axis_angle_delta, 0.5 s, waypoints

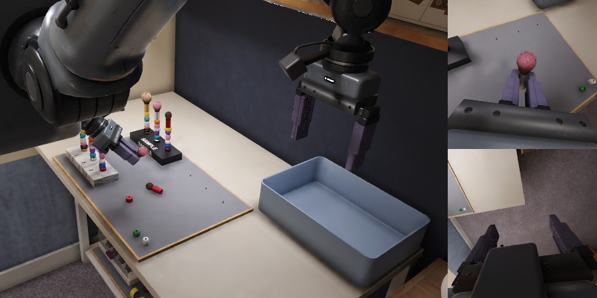R 344 -409 485, 0 0 -100, 0 -100 0, 94. L 367 236 127, 59 -45 -68, -61 -80 0, 16. Base. Camera -151 -746 792, 57 66 -49, 78 -62 7

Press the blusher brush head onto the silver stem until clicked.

right position: 0.0 0.0 0.0; rotation: -0.99 0.10 0.02 0.1
left position: -3.5 13.1 4.1; rotation: -0.44 -0.77 0.46 33.6; gripper: 0.0
base: 0.0 0.0 0.0
